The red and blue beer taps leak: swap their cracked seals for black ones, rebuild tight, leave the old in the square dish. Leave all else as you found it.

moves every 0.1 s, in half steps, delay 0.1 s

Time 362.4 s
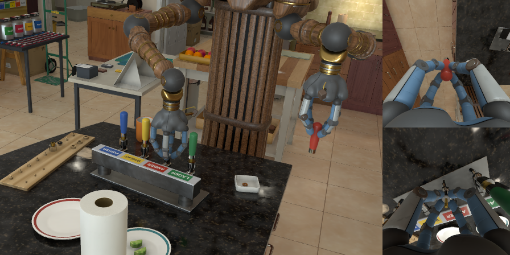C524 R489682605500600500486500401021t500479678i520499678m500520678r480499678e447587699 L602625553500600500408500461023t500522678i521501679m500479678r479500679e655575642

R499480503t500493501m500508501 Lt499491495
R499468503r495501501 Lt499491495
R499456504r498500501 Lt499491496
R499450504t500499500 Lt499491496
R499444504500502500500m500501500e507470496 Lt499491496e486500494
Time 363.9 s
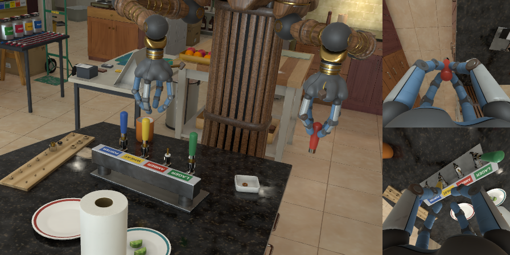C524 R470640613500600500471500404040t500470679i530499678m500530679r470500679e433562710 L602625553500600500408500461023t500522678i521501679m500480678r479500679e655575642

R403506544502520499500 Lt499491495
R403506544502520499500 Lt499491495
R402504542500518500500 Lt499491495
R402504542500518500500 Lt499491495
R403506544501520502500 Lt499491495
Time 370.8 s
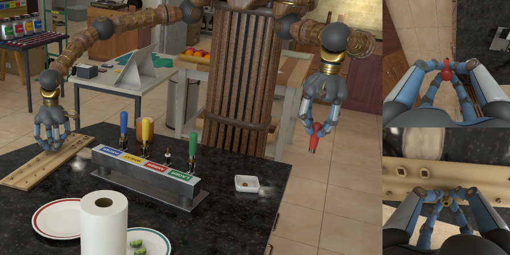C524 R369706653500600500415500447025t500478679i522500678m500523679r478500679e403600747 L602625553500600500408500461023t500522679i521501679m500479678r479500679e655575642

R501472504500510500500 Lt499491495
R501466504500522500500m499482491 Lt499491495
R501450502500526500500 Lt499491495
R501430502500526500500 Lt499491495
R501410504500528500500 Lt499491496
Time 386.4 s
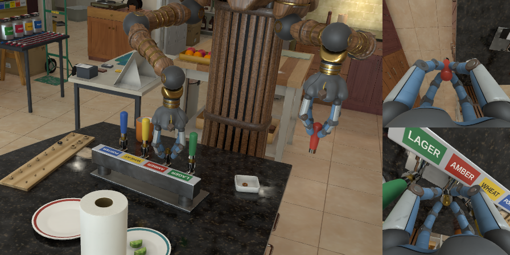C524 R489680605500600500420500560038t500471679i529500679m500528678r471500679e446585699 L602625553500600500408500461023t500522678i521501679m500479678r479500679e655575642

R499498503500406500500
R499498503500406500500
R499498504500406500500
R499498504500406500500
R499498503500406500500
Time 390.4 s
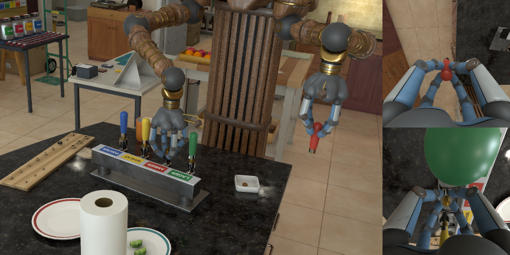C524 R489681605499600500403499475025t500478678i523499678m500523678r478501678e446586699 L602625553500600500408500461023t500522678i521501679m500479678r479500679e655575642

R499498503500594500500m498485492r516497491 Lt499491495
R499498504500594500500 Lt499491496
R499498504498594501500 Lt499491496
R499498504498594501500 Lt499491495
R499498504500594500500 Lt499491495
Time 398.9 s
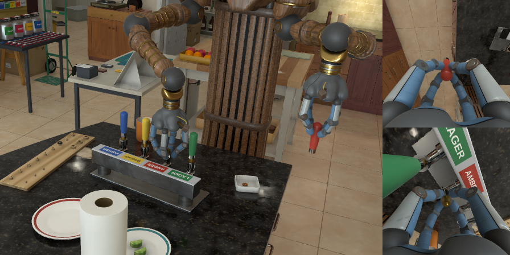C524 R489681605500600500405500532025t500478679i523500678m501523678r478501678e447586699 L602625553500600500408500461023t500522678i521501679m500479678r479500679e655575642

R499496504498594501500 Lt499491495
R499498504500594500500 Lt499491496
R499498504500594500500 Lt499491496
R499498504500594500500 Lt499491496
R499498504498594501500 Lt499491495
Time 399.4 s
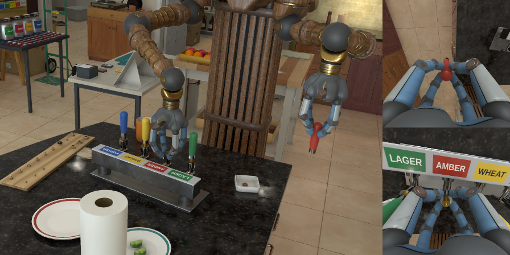C524 R489681605500600500467500594025t500478678i523500678m500523678r478500679e447585699 L602625553500600500408500461023t500522678i521501679m500479678r479500679e655575642

R499498504498594501500 Lt499491495
R499498504500594500500e513510494 Lt499491495
R499498504500594500500 Lt499491495
R499498504500594500500 Lt499491495
R499498504500594500500 Lt499491495
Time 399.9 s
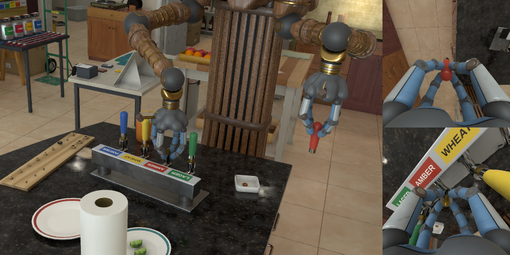C524 R489681605500600500554500584025t500478678i522500678m500523678r478500678e447584699 L602625553500600500408500461023t500522678i521501679m500479678r479500679e655575642

R501498504500594500500 Lt499491496r510500495
R501498504500592500500 Lt499491496
R499498504500592500500 Lt499491495
R499498504500594500500 Lt499491495
R501498504500594500500 Lt499491495
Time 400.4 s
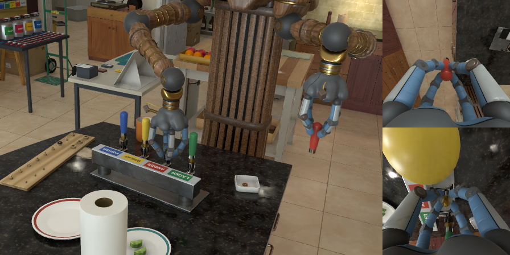C524 R489681605500600500599500511025t500478678i522500678m500523678r477500679e447583698 L602625553500600500408500461023t500522678i521501679m500479678r479500679e655575642

R501498504500594500500 Lt499491495
R501498504498590501500e522474489 Lt499491495e486500494
R499498503498558501500i485502492r517497491e524468488 Lt499491495
R499498503499520498500 Lt499491495
Lt499491496
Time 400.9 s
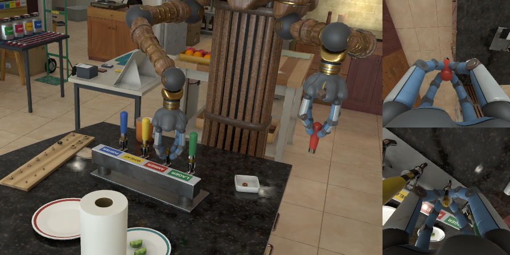C524 R489681605499600500577500437025t500478679i522500678m500523678r477500679e449577697 L602625553500600500408500461023t500522678i521501679m500479678r479500679e655575642

R499498503 Lt499491496
R499498503500500500500t500509496i488501494m499488494r514498493 Lt499491496
R499498503500498500500t500504499i495500498m500495498r505499498 Lt499491495
R499498503500494500500t500499500i501500500m500501500r499500500 Lt499491495
R499498504500490500500r499500500 Lt499491495
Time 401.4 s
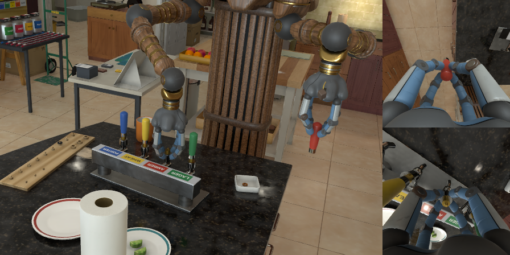C524 R489681605500600500577500436026t500477679i523500678m500523678r477499679e449577697 L602625553500600500408500461023t500522678i521501679m500479678r479500679e655575642

R499498504500486500500t500498499i501500499m500502499r498500499 Lt499491495
R499498503500472500500t500498499i502500499m500502499r498500499 Lt499491495
R499498503500454500500t500497500i503500500m500503500r497500500 Lt499491495
R499498504500432500500i503500500e499536498 Lt499491495
R499498504500416500500t500498500 Lt499491496
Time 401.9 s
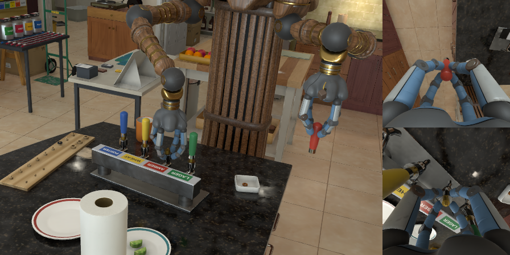C524 R489681605500600500590500456033t500474679i526500678m499526677r474499678e449577697 L602625553500600500408500461023t500522678i521501679m500479678r479500679e655575642

R497500505500408500500i501500501r499501500 Lt499491496
R499498503500406500500i501500501m501501501r499501500 Lt499491496
R501500504500406500500 Lt499491495
R501498504500406500500 Lt499491495r509500495
R499498504500406500500m500501500 Lt499491495
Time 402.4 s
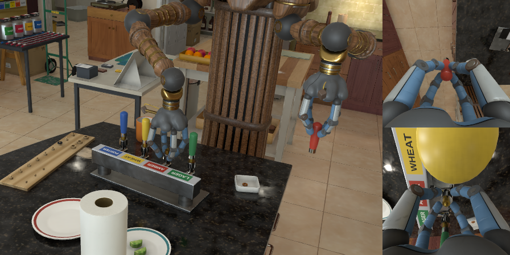C524 R489681605500600500592500540037t500472679i528500679m500528679r472500679e448582698 L602625553500600500408500461023t500522678i521501679m500479678r479500679e655575642

R497498505500408500500 Lt499491496
R499498503500408500500 Lt499491496
R499496503500406500500 Lt499491496
R499496504499406498500 Lt499491495
R499498504499406498500 Lt499491495
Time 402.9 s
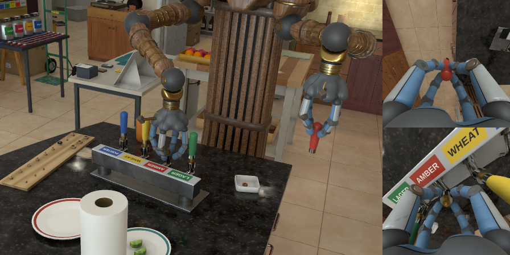C524 R489681605499600500526500597037t500472679i528500679m500529679r472500679e447583698 L602625553500600500408500461022t500522679i521501679m500479678r479500678e655575642

R499498504500406500500 Lt499491495
R499498503500406500500 Lt499491496
R499498503500406500500 Lt499491496
R499498504500408500500 Lt499491496
R499498504500408500500 Lt499491495
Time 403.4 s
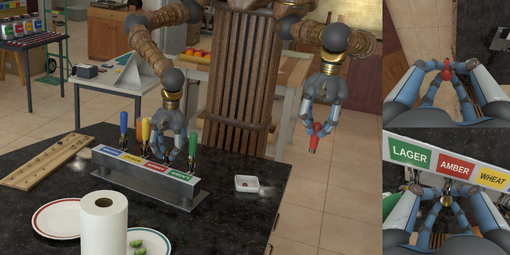C524 R489681605500600500440500580037t500472679i528500679m500529679r472500679e447585699 L602625553500600500408500461022t500522679i521501679m500479678r479500678e655575642

R499498504500406500500 Lt499491495
R499498503500406500500 Lt499491495
R499498503500406500500 Lt499491495
R499498503500406500500 Lt499491495
R497498505500406500500 Lt499491495
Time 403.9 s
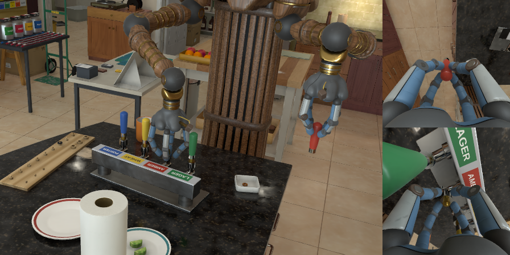C524 R489681605500600500400500502037t500472679i528500679m500529679r472500679e447586699 L602625553500600500408500461022t500522678i521501679m500479678r479500678e655575642

R497498505500406500500 Lt499491496
R499496503500406500500 Lt499491496
R501496502502408499500 Lt499491496
R501498504502408499500 Lt499491495r509500496
R499498504500406500500 Lt499491495
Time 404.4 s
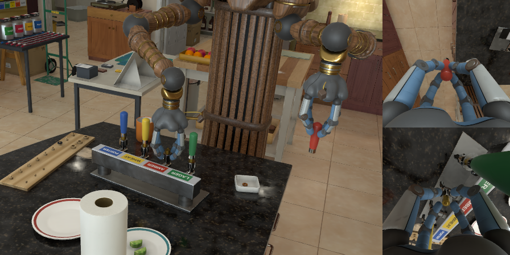C524 R489681605500600500436500423037t500472679i528500679m500529679r472500679e446587699 L602625553500600500408500461022t500522679i521501679m500479678r479500678e655575642

R497498505500406500500 Lt499491495
R499498504500406500500 Lt499491495
R499498504500412500500 Lt499491495
R499498504500446500500 Lt499491495
Lt499491496
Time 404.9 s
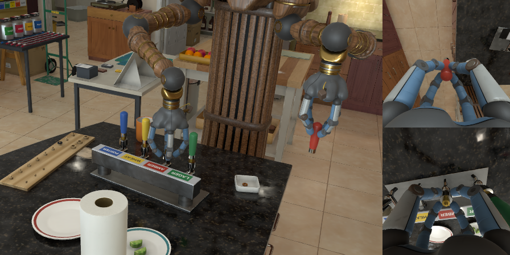C524 R489681605500600500519500402037t500472679i528500679m500529679r472500679e446587699 L602625553500600500408500461022t500522678i521501679m500479678r478500678e655575642

Lt499491496
Lt499491496
R499498503t500502500i497500500m500498500r503500500 Lt499491495
R499498503500504500500t500504500i495500500m500496500r505500500 Lt499491495
R499498504500506500500t500504500m500496500r505500500 Lt499491495
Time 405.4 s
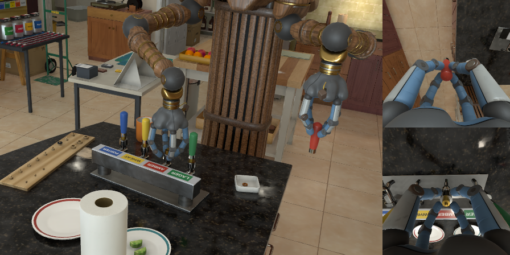C524 R489681605500600500527500404037t500472679i528500679m500529679r472500679e446587699 L602625553500600500408500461023t500522679i521501679m500479678r478500679e655575642

R499498504500510500500t500504500i495500500m500495500r505500500 Lt499491495
R499498503500516500500t500504500i495500500m500495500r501500500 Lt499491495
R499498503500530500500t500499500i500500499m500498500 Lt499491496
R499500504500546500500t500504498i493501496m500494497r508499496 Lt499491496
R499500504498568501500t500509495i486501492m500488493r515499492 Lt499491496
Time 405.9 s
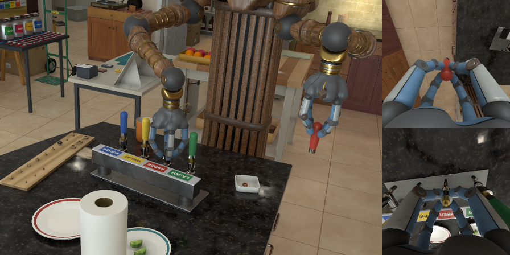C524 R489681605500600500512500401029t500476679i524500680m500524680r475501680e446587699 L602625553500600500408500461022t500522678i521501679m500479678r478500678e655575642

R499500503498586501500t500513493i481501490m499483490r520499489 Lt499491495
R499498504499592498500i482501491m499484491r519499490 Lt499491495
R499496504499594498500t500511494i483501491r518499491 Lt499491495
R499498504500594500500 Lt499491495
R499498504498594501500 Lt499491495
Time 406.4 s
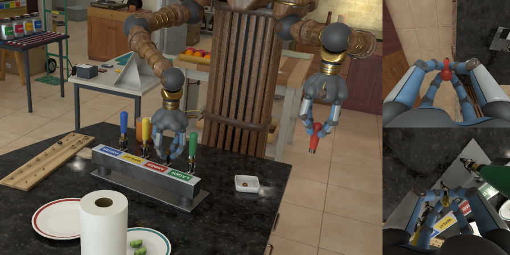C524 R489681605500600500438500422026t500478678i522499678m501523678r477501678e446587699 L602625553500600500408500461022t500522678i521501679m500479678r478500679e655575642

R499498504498594501500 Lt499491495
R499498504500594500500 Lt499491496
R499498504500594500500 Lt499491496
R499498504498594501500 Lt499491496
R499498504498594501500 Lt499491495
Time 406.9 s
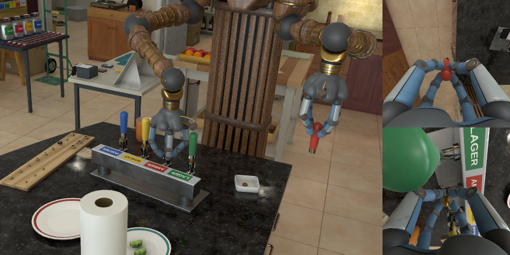C524 R489681605500600500400500500026t500478678i523499678m501523678r477501678e447586699 L602625553500600500408500461023t500522679i521501679m500479678r478500679e655575642

R499498504499594498500 Lt499491495
R499498504499594498500 Lt499491495
R499498504500594500500 Lt499491495
R499498504500594500500i483502491m497484492r518498491 Lt499491495
R499498504498594501500 Lt499491496
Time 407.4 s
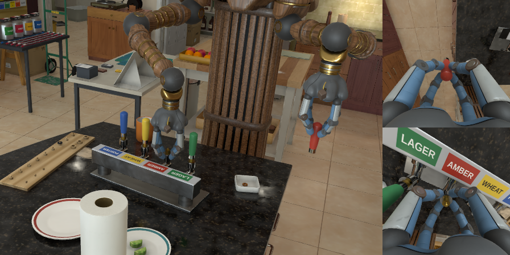C524 R489681605500600500438500579026t500477678i523499678m501523678r477501678e447585699 L602625553500600500408500461022t500522678i521501679m500479678r478500679e655575642

R499498504498594501500 Lt499491496
R499498504500594500500 Lt499491496
R501498504500594500500 Lt499491495
R501498504500594500500 Lt499491495
R501498504500594500500 Lt499491495
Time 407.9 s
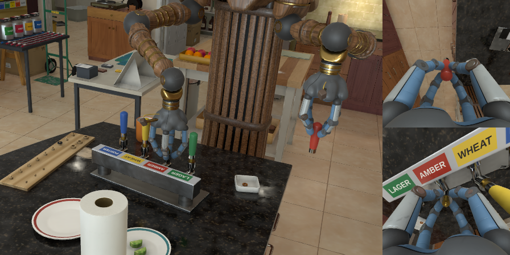C524 R489681605500600500524500597026t500477678i523500678m500523678r477500679e447583698 L602625553500600500408500461023t500522679i521501679m500479678r478500679e655575642

R499498504500594500500 Lt499491495
R499498504500592500500 Lt499491495
R499498504500592500500 Lt499491496
R501498502500594500500e513510494 Lt499491496i491499496e486504494
R501498502500594500500 Lt499491496
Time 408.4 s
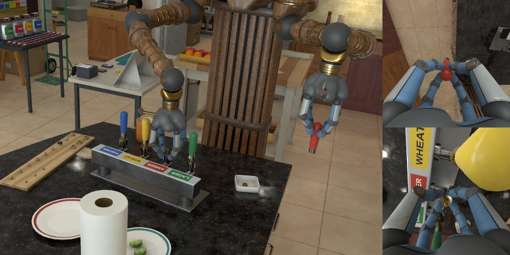C524 R489681605500600500591500542026t500477678i522500678m500523678r477500679e447582698 L602625553500600500408500461022t500522678i521501679m500479678r478500679e655575642

R499498504500594500500 Lt499491495
R501500504500594500500e518488490 Lt499491495
R501500502500594500500e527468485 Lt499491495e486496494
R499498503500584500500 Lt499491495
R499498503500550500500 Lt499491495
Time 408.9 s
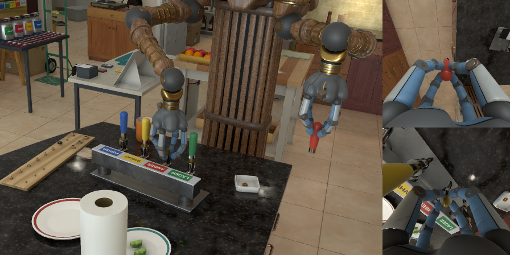C524 R489682605500600500589500454026t500477678i522500678m500523678r477500679e449577697 L602625553500600500408500461022t500522678i521501679m500479678r478500678e655574642

R499498503500516500500 Lt499491495
Lt499491496
Lt499491496
Lt499491496
Lt499491495
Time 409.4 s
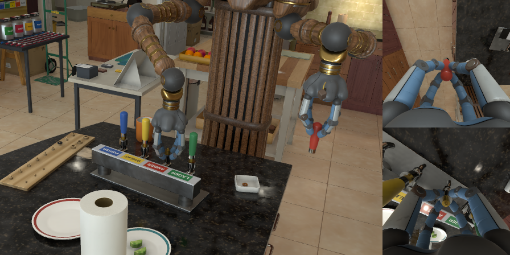C524 R489682605500600500577500436026t500477678i522500678m500523678r477500679e450575697 L602625553500600500408500461023t500522679i521501679m500479678r478500678e655574642

Rt500509496i487501494m498487494r514498493 Lt499491495
R499498503500498500500t500503499i495500498m499495498r506499498 Lt499491495
R499498503500494500500t500499500i501500500m500501500r499500500 Lt499491495
R499500504500490500500m500501500 Lt499491495
R499500504500486500500t500499499i501500499m500502499r498500499 Lt499491495
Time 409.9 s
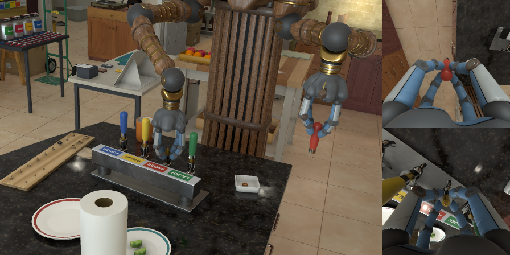C524 R489681605500600500579500438029t500475679i524499679m500524679r476500679e450575697 L602625553500600500408500461022t500522678i521501679m500479678r478500678e655574642

R499500503500472500500t500498500i502500500m500502500r498500500 Lt499491495
R499500503500454500500t500497500i503500500m500503500r497501500 Lt499491496
R499498504500434500500i503500500e498534501 Lt499491496
R499496504500416500500m500502500r497500500 Lt499491495i490499495e482510491
R497498505499406498500i502500500m500502500 Lt499491495
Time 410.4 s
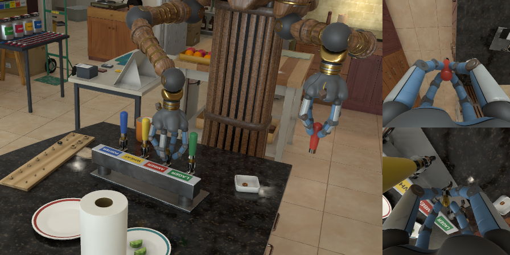C524 R489682605500600500598500478035t500472678i527500678m500527678r472500679e449578697 L602625553500600500408500461023t500522679i521501679m500479678r478500678e655574642

R499496503499404498500t500499500 Lt499491495
R499498504500406500500 Lt499491496
R501500504498406501500 Lt499491496
R501498504500404500500 Lt499491495
R499498504500404500500 Lt499491495
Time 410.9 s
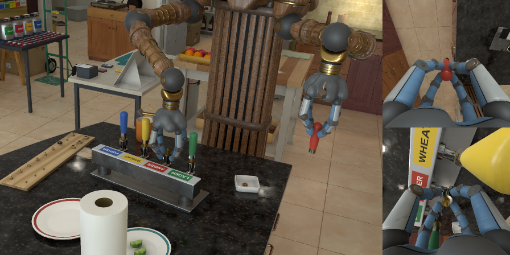C524 R489682605500600500577500564038t500471678i528500678m500529678r471500679e448581698 L602625553500600500408500461023t500522679i521501679m500479678r478500679e655576642

R499498503500406500500 Lt499491495
R497498503500406500500 Lt499491495
R499496504500406500500 Lt499491495
R499498504500406500500 Lt499491496
R499498504500404500500 Lt499491496
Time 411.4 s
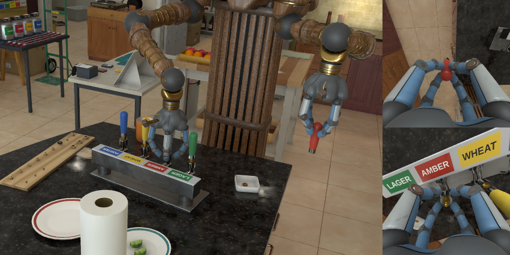C524 R489681605500600500497500600038t500471678i528500678m500529678r471500679e447583698 L602625553500600500408500461022t500522678i521501679m500479678r478500679e655576642

R499498503499404498500 Lt499491496
R499498503499406498500 Lt499491495
R497498505500406500500 Lt499491495
R499498504500404500500 Lt499491495
R499498503500406500500 Lt499491495
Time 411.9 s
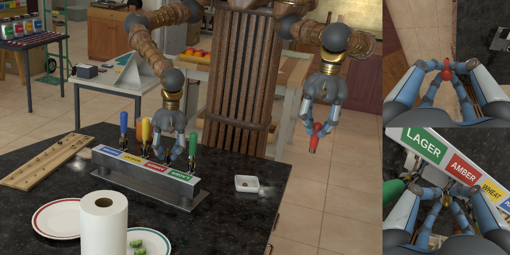C524 R489681605500600500418500558038t500471678i528500678m500529678r471500679e447585699 L602625553500600500408500461022t500522678i521501679m500479678r478500679e655576642

R499498503500406500500 Lt499491495
R499496504500404500500 Lt499491495
R499496504500404500500 Lt499491496
R499498503500406500500 Lt499491496
R499498503500406500500 Lt499491496
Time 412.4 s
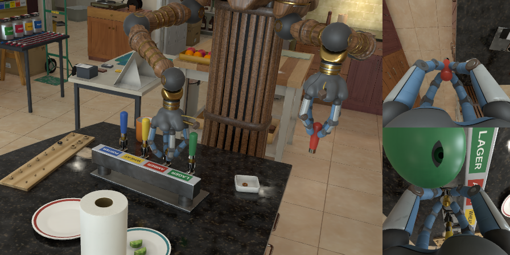C524 R489681605500600500404500471038t500471678i528500678m500529678r471500679e447586699 L602625553500600500408500461023t500522678i521501679m500479678r478500679e655576642

R499498504500406500500 Lt499491495
R499498504500406500500 Lt499491495
R499498504500434500500 Lt499491495
R499498504500474500500 Lt499491495
Lt499491495
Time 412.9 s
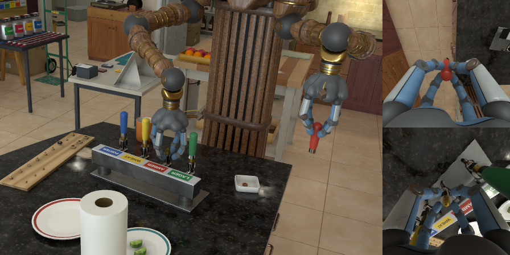C524 R489681605499600500450499413038t500471678i528500678m500529678r471500679e446586699 L602625553500600500408500461022t500522678i521501679m500479678r478500679e655576642

Lt499491496
Rr501500500 Lt499491496
R499498503499502498500t500504500i496500500m500496500r505500500 Lt499491496
R499498503499506498500 Lt499491495
R499498504500510500500t500504501i496500501r505500500 Lt499491495
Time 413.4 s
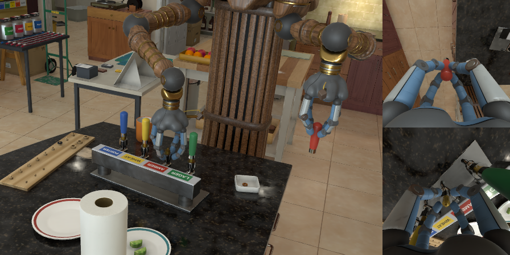C524 R489681605500600500449500414034t500473678i527500679m500527678r473500679e446586699 L602625553500600500408500461023t500522679i521501679m500479678r478500679e655576642

R499498504500512500500t500504500i495500500m500496500r506500500 Lt499491495
R499498503500524500500t500505500i495500500m500496500 Lt499491495
R499498503500542500500t500502500i497500499m500499500r503500499 Lt499491495
R499498504500562500500t500508495i488501493m500490494r512500493 Lt499491495
R499500503500582500500t500514491i478501487m500480488r522500486 Lt499491496
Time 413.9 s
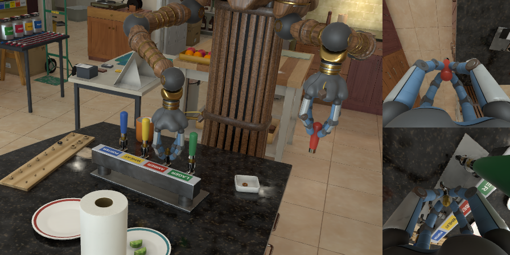C524 R489681605500600500428500431029t500476680i524499680m500525679r476500680e446586699 L602625553500600500408500461022t500522678i521501679m500479678r478500679e655576642

R499500503500592500500t500518489i473501483m500475484r527499483 Lt499491496
R499496503498594501500i475500485m500476486 Lt499491496
R499496504498594501500t500516491r525500485 Lt499491495
R499496504498594501500 Lt499491495
R499496503500594500500 Lt499491495
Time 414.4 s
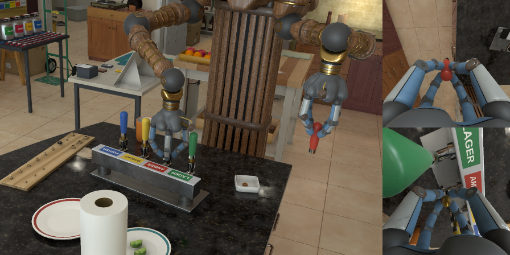C524 R489682605500600500401500511025t500478678i522500678m500523677r478500678e447586699 L602625553500600500408500461022t500522678i521501679m500479678r478500679e655576642

R499496504500594500500 Lt499491495
R499496504498594501500 Lt499491495
R499496504498594501500 Lt499491496
R499496504500594500500 Lt499491496
R499496504500594500500 Lt499491496
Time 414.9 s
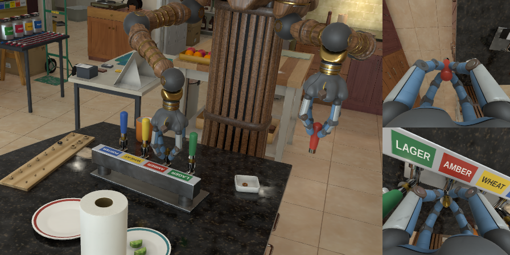C524 R489682605500600500447500585025t500478678i522500678m500523677r478500678e447584699 L602625553500600500408500461023t500522678i521501679m500479678r478500679e655576642

R499496504500594500500 Lt499491495
R499496504500592500500 Lt499491495
R499496504500592500500 Lt499491495
R499496504500594500500 Lt499491495
R499496504500594500500 Lt499491495
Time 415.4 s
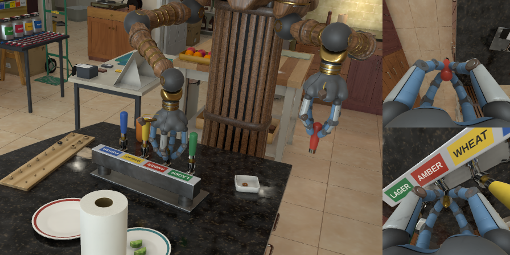C524 R489682605500600500533500594025t500478678i522500678m500523677r478500678e447583698 L602625553500600500408500461022t500522678i521501679m500479678r478500679e655576642

R499498504500594500500 Lt499491495
R499498504501590502500 Lt499491496
R499496504501578502500 Lt499491496
R501498504500564500500 Lt499491496
R499498504500552500500 Lt499491495
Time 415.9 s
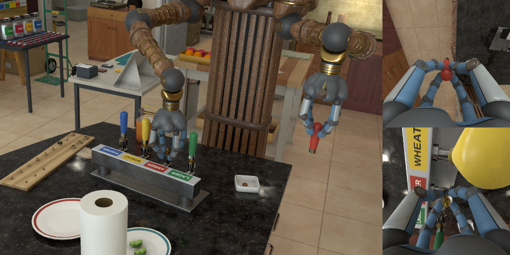C524 R489682605500600500592500540025t500478678i522498678m501523677r478501678e448581698 L602625553500600500408500461023t500522679i521501679m500479678r478500679e655576642

R499496504500536500500 Lt499491495
R499498504500518500500i475505485m496477487r525496485 Lt499491495
Lt499491495
Ri475507485m493477487r524494486 Lt499491495
Lt499491496
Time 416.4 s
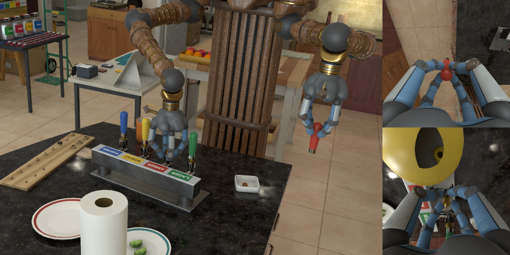C524 R489682605500600500598500519025t500478678i523496678m503523677r479503678e448581698 L602625553500600500408500461022t500522678i521501679m500479678r478500679e655576642

R500496506500512500500 Lt499491496
R500496506500544500500i475508485r524493485 Lt499491496
R499498504500558500500 Lt499491495
R499496504499536498500 Lt499491495
Lt499491495
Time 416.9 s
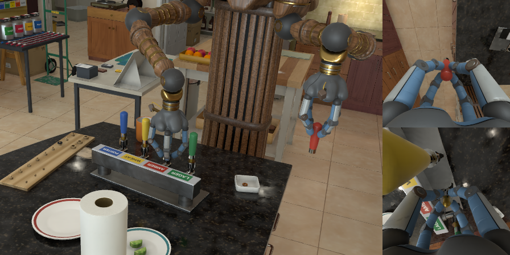C524 R489682605500600500600500491025t500478678i523497678m503523677r479502678e449580697 L602625553500600500408500461022t500522678i521501679m500479678r478500679e655576642

Ri474509485m492477487r524492486 Lt499491495
Lt499491495
Rt500510495i484504492m496486493r515496492 Lt499491496
Rt500502499i497501499m499497499r503499499 Lt499491496
Rt500499500i501500500m500501500r499500500 Lt499491496
R501494504t500499500i501501500m500501500r499500500 Lt499491495
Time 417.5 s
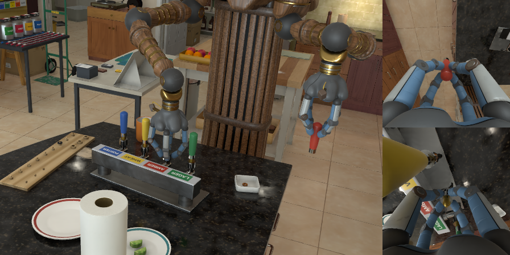C524 R489682605500600500599500490027t500477678i524496679m504523678r477503679e448580698 L602625553500600500408500461023t500522679i521501679m500479678r478500679e655576642

Rt500498499i502501499m499502499r499499499 Lt499491495
R499496504t500498499i502501499m499502499r498499499 Lt499491495
R499494504t500495499i505502499m499506500r494498499 Lt499491495
R499490504t500495500i505502500m498505501r493498500 Lt499491495
R499482503t500496501i504502501r495498501 L492496507t499491495
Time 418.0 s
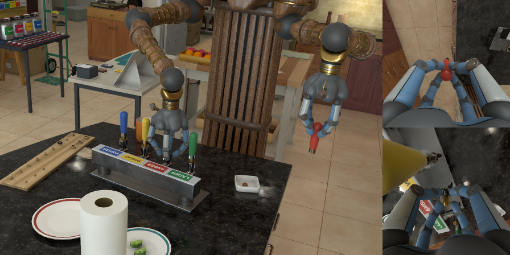C524 R489681605501600500599499489036t500472678i528498678m503528677r473502678e448580698 L602625553500600500408500461022t500522678i521501679m500479678r478500679e655576642

R497468503498494501500i502502501m498502501 L475496514t499491496
R497458503498490501500 L455498523500502500500t499491496
R499454504500490500500 L435498534500510500500t499491496e474502490
R499448504500490500500 L421498540500516500500t499491495i491499496e469502489
R497434503500488500500 L410498546500518500500t499490494i490499495m500516491r510501495e462508487
